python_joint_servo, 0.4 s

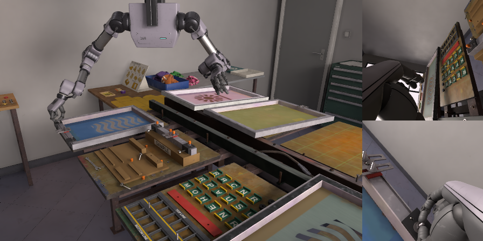R joints -33 45 93 7 -33 61, 304 -565 38, -1 1 -100, 85 -53 -1, 0, tips 14 36 108, 22 55 109, 5 44 63, -12 42 56, -27 39 52. L joints -24 35 132 -11 -51 4, 427 413 282, 42 53 -74, -90 36 -26, 96, tips 15 12 123, 26 -105 124, 5 -106 125, -16 -106 122, -40 -102 103. Torso joints 707. Base. Camera 1821 337 668, -93 -9 -36, -10 100 0
right.servo_j([-0.578, 0.787, 1.628, 0.122, -0.584, 1.068])
right.gripper.move(0.000)
right.move_thumb(0.014, 0.036, 0.108)
right.move_index(0.022, 0.055, 0.109)
right.move_middle(0.005, 0.044, 0.063)
right.move_ring(-0.012, 0.042, 0.056)
right.move_little(-0.027, 0.039, 0.052)
left.servo_j([-0.417, 0.610, 2.307, -0.185, -0.898, 0.065])
left.gripper.move(0.096)
left.move_thumb(0.015, 0.012, 0.123)
left.move_index(0.026, -0.105, 0.124)
left.move_middle(0.005, -0.106, 0.125)
left.move_ring(-0.016, -0.106, 0.122)
left.move_little(-0.040, -0.102, 0.103)
torso.move(0.707)
base.move(0.000, 0.000, 0.000)

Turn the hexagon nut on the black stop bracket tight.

right.servo_j([-0.324, 0.548, 1.600, -0.130, -1.273, 1.679])
right.move_thumb(0.016, 0.044, 0.105)
right.move_index(0.021, 0.048, 0.105)
right.move_middle(0.005, 0.045, 0.063)
right.move_ring(-0.012, 0.043, 0.056)
right.move_little(-0.027, 0.039, 0.051)
left.servo_j([-0.416, 0.610, 2.307, -0.184, -0.898, 0.065])
